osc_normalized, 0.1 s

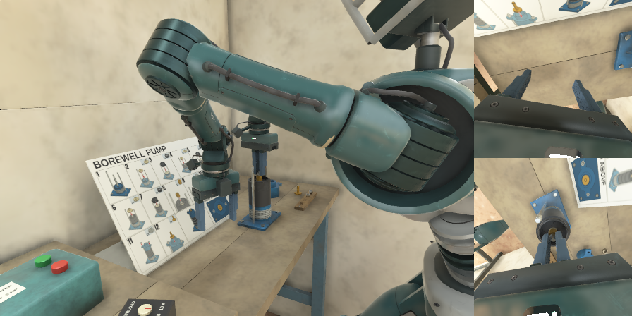R 445 -148 168, 1 -1 -100, 99 -15 1, 12. L 439 94 100, 1 -1 -100, -39 -92 0, 82. Base. Camera 37 639 410, 52 -83 -22, -85 -52 -3

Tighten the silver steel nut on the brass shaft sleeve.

[0.000, 0.000, 0.000, 0.000, 0.000, 0.000, 1.00, 0.000, 0.000, 0.000, 0.000, 0.000, 0.000, -0.48, 0.000, 0.000, 0.000]
